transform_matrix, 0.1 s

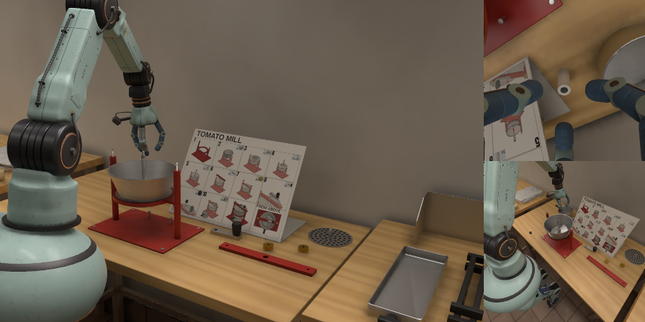R 483 162 209, 12 -4 -99, 87 49 9, 43, tips 0 -30 146, 25 15 146, -26 14 146. Base. Camera -696 -895 616, 83 49 -27, 51 -86 3
matrix: -0.481 0.869 0.120 0.483 0.872 0.488 -0.038 0.162 -0.091 0.086 -0.992 0.209; gripper: 0.043; thumb: 0.000 -0.030 0.146; index: 0.025 0.015 0.146; middle: -0.026 0.014 0.146
base: 0.000 0.000 0.000

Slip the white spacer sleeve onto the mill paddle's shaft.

matrix: -0.429 0.899 0.090 0.518 0.896 0.436 -0.079 0.151 -0.110 0.047 -0.993 0.173; gripper: 0.044; index: 0.026 0.015 0.146
